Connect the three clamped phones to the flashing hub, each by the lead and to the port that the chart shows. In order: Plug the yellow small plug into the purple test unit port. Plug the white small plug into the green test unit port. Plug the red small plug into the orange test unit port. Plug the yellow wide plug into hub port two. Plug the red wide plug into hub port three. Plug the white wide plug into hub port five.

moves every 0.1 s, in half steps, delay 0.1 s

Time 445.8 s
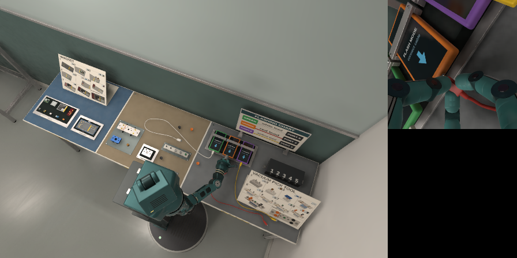C566 R541953389530570565471572437008t500489648i511507651m488507651e472898303

Ri476489484m524488483
Ri476489484m525488483
Ri476489484m525488483
Ri476489484m525488483
Ri476489484m525488483
R503496507i476489484m525488483
Ri476489484m525488483
Ri476489484m525488483
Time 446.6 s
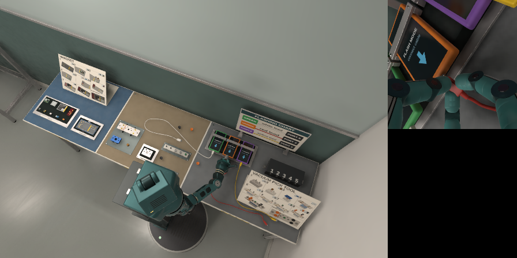C566 R541953389530570565471572437008t500490648i511507651m488507651e472898304

Ri476489484m525488483
Ri476489484m525488483
Ri476489484m525489483
Ri475489484m525489483
Ri475490484m525489483
R502496504i475490484m525489483
R502498501i475490484m525489483
R500500500i475490484m525489483
R498500499i475490484m525489483
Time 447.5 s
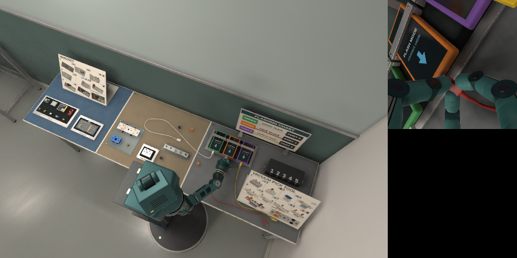C566 R541953389530570565471572437008t500489648i511507651m488507651e472898303

Ri475490484m525489483
Ri475490484m525489483
Ri475490484m525489483
Ri475490484m525489483
Ri475490484m525489483
Ri475490484m525489483
R502498504i475490484m525489483
R501498506i475490484m525489483
R503498507i475490484m525489483
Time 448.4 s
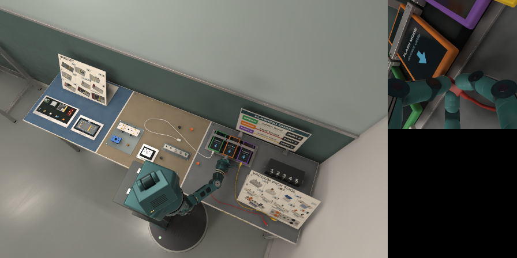C566 R541953389530570565471572437008t500489648i511507651m488507651e472898303

R503496507i475490484m525489483
R503494507i475490484m525489483
R503490507i475490484m525489483
R505488508t500510494i475490484m525489483
